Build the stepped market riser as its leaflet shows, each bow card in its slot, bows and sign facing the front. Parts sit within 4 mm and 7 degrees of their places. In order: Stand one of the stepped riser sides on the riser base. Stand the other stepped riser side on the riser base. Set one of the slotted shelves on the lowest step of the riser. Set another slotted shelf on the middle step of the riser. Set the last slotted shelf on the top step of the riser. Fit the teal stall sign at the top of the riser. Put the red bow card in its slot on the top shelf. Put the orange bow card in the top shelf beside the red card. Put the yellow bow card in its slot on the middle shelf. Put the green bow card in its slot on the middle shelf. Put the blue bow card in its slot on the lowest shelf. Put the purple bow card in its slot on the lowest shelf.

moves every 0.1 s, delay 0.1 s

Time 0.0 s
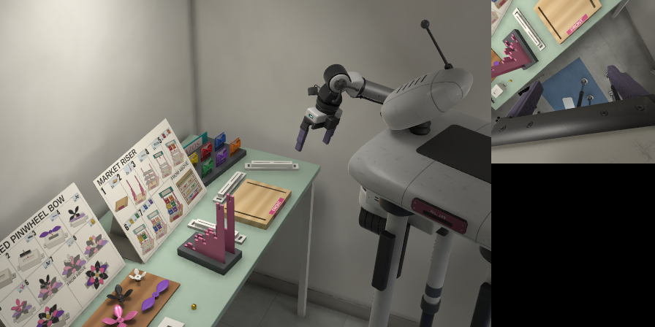C533 R550755673475597503575518563110e645739680

hold
R500498500
R500493500e500493500
R500487500e500486500
R500481500e500481500
R500476500e499478500
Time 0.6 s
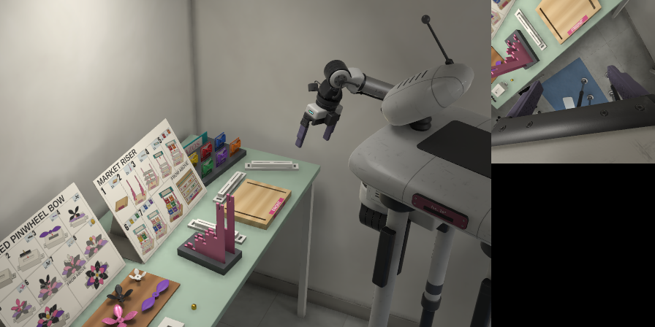C533 R550750673475597503575518563110e645736680

R500474500e499476500
R500476499e499476500
R500477500e500477500
R500478500e500478500
R500479500e500479500
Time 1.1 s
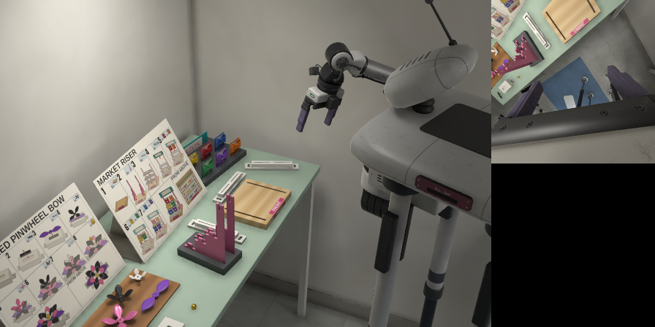C533 R550737673475597503575518563110e645724680

R500480500e500479500
R500479500e500478500
R500477500e500478500
R500478500e500479500
R500480500e500479500
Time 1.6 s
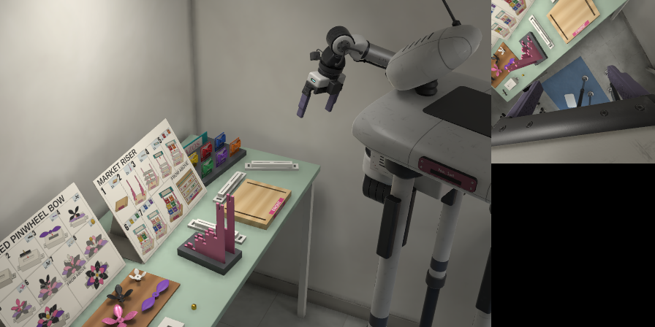C533 R550725673475597503575518563110e645712680

R500482500e501480500
R500485500e502482500
R500491500e501489501
hold
hold
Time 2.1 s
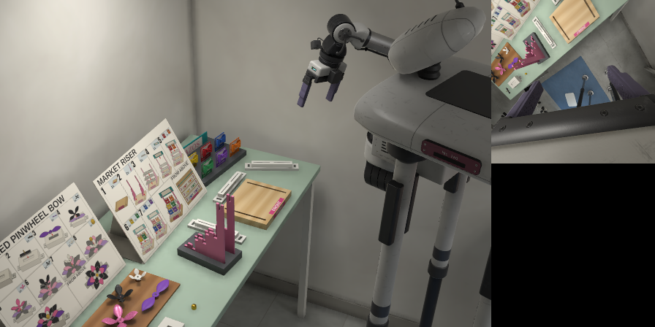C533 R550718673475597503575518563110e645702680

hold
hold
hold
R497489500500499500460
R493480500500497500460
R482479499501493500460
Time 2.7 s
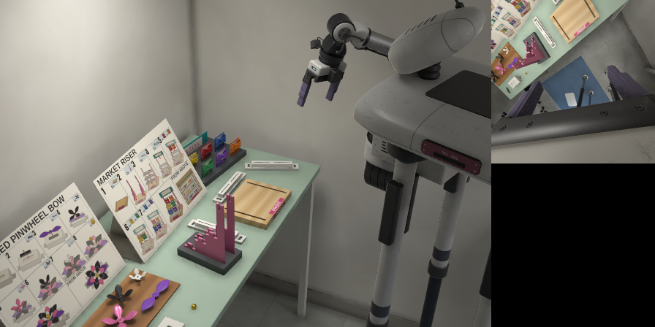C533 R550716673475597503575518564110e644701680

R470483499502488501500
R461492499502482501460
R459501498503477502460
R462507497503475502472
R467511496503474503500
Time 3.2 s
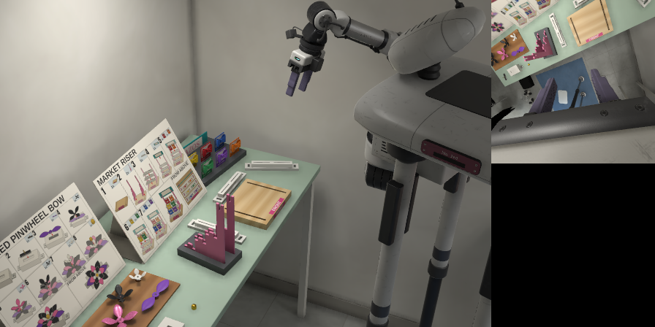C533 R534709672473596499555516582051e627697687

R469514495502474503500
R470517494502474503500
R472519494502474504500
R474521494502475504500
R475522493501475504500
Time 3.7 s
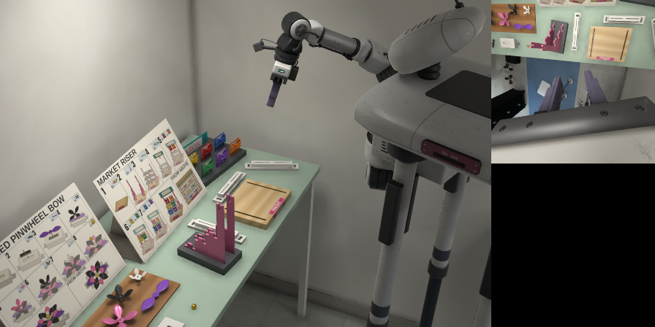C533 R517718669471595489509514599038e610705696

R476523492501474504500
R478524492501474504500
R479526492500475503500
R480526491500475503500
R481526491500474504500
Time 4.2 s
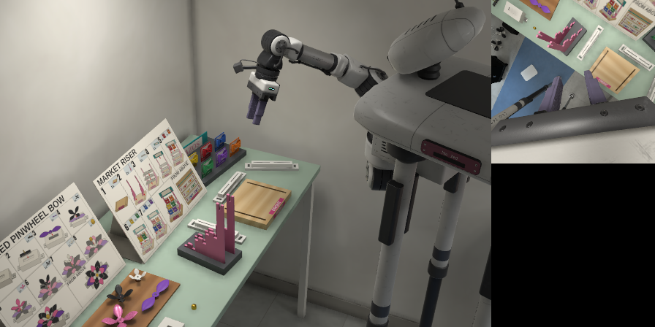C533 R504731665473594477461511591038e596719702

R482527491499474504500
R483528491498474503500
R484528490499475503500
R485528490498475504500
R485528490498474503500
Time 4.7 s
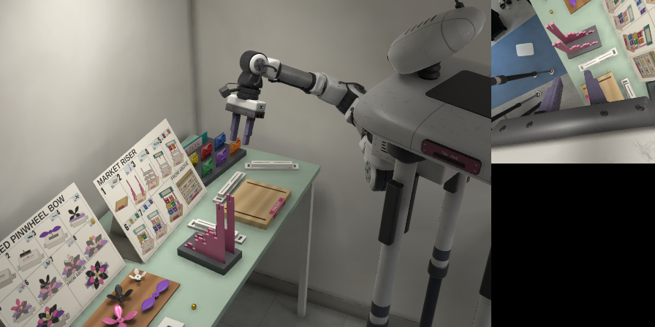C533 R494746659482592464422509562038e582733703

R485528490498474503500
R486528489498474503500e479510495
R487528489497475502500e481504495
R487528490497475502500
R487528490497474502500e474509491
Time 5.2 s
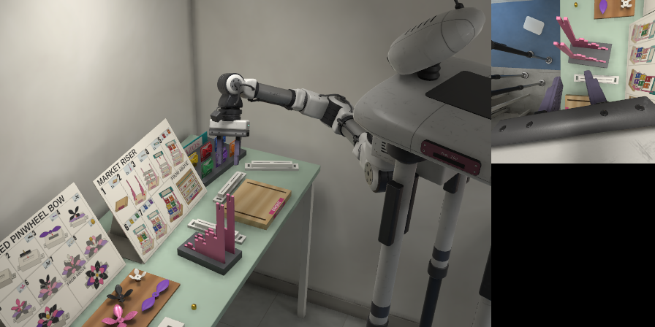C533 R487761654498589455402506517038e570741700

R487528489497474502500e476500491
R487528489497474501500e473495489
R487528490496475501500e472496488
R486528490496475501500e471495486
R485527489497474500500e468495482
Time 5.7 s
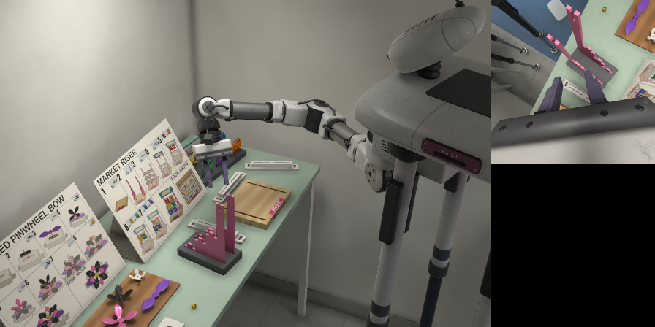C533 R480777648519586453405504469038e556742694

R485525489497474500500e463493478
R484527488497474500500
R481528487497475500500
R477531484497478499500e458498463
R475532483498482499500e461499460
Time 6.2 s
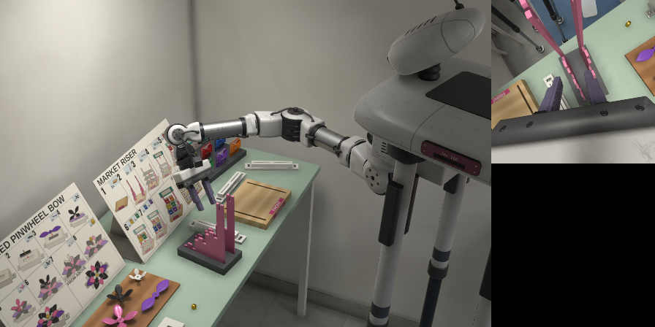C533 R471792641540583462431501428038e536743681

R482527485499489500500e474508470
R492523488500495500500
R497513495
R499504498
hold
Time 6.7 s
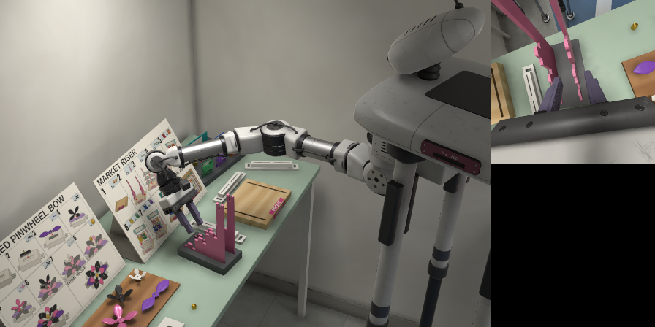C533 R463805635548582469445500416038e524745668

hold
R505507497
R510514494
R512517492500500501500
R511517493501500501500
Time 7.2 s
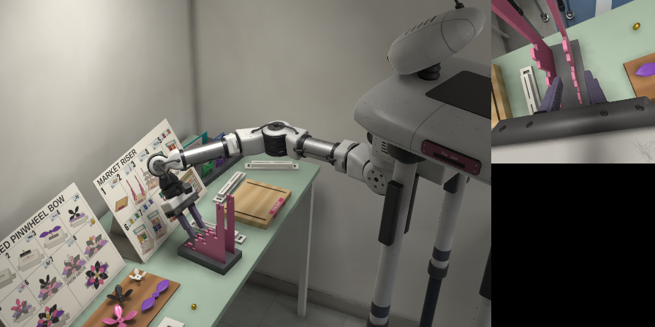C533 R465808633548582469445500416038e525747670

R510517493
R510516494
R509515494
R508513495
R504508497
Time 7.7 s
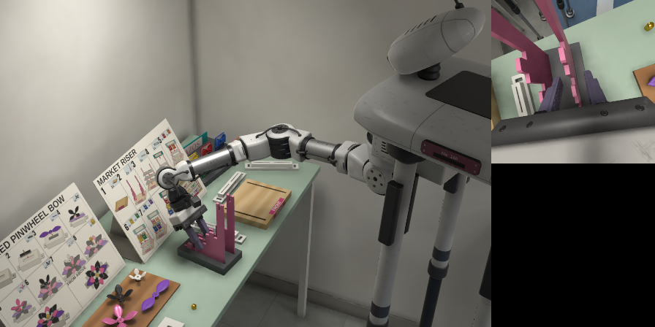C533 R471817630547583470445500416038e529751673

hold
hold
R500500500500500500462
hold
hold
hold
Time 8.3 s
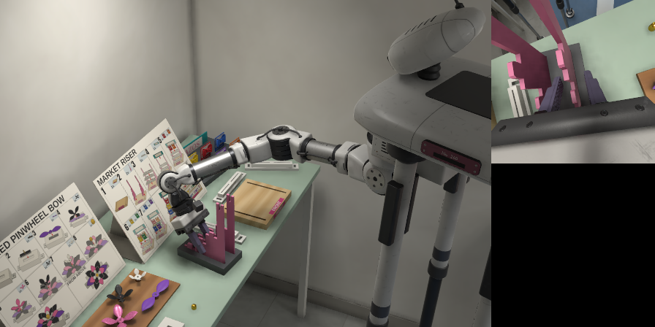C533 R472819629547583470445500416031e529752673

hold
hold
R500498500
R500490500
R500481500
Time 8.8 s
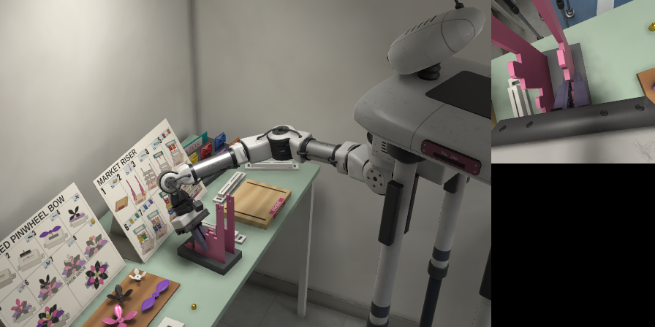C533 R472818629547583470445500416006e529752673

R500477500
R500478500
R500486500
hold
hold
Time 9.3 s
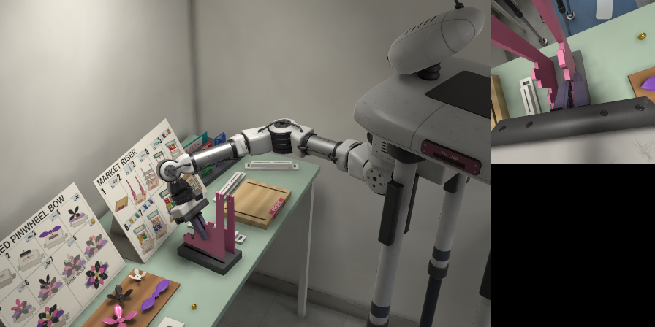C533 R472809629547583470445500416006e530747675

hold
R500487501500502500500
R500473503500505501500
R501463506501512502500
R501461508502520502500
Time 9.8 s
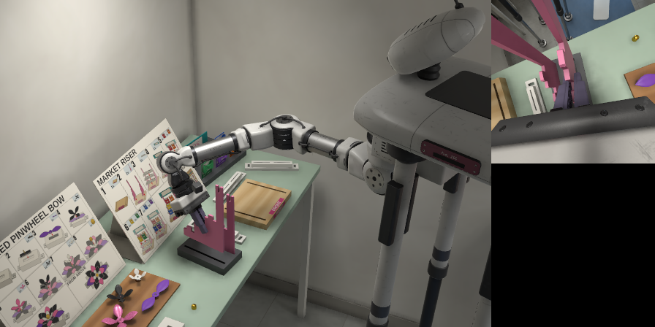C533 R472801630544583467441500420006e531744676

R501464510502524503500
R501470510501525504500e529480523
R501475511501525505500e533483523
R501477514501525505500e533486521
R502478516500525505500
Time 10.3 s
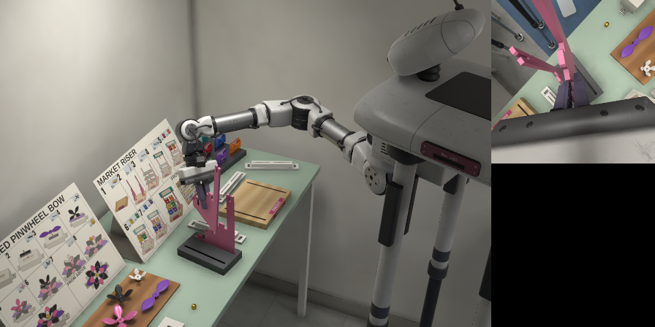C533 R472784635520587455411496454006e545734688

R504480517499524505500
R504482520499524505500
R505484522499525505500
R506487524499525505500
R508490526498524506500
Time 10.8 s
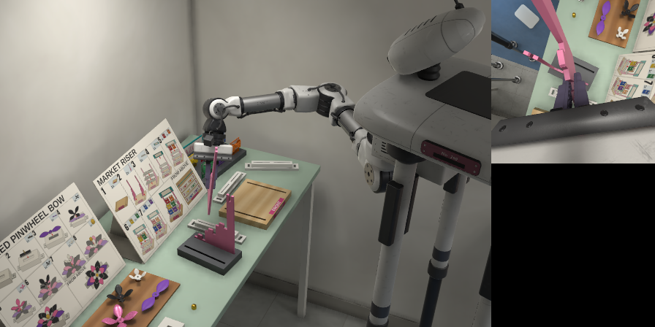C533 R474774646489587452401487499006e566729698

R509492528498524506500
R509495529497525506500
R510498529497525505500
R511501530497524505500
R512503531496524505500
